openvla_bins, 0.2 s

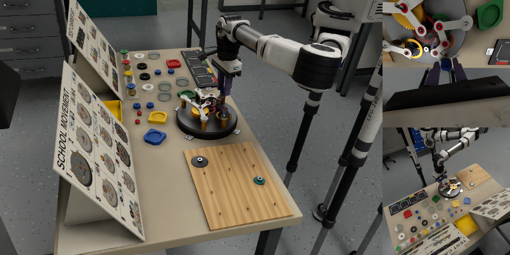R 111 -131 1188, -3 79 61, -46 -55 70, 31. Base. Camera 702, 4 -79 -61

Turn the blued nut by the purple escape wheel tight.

128 128 128 131 78 90 1 128 128 128
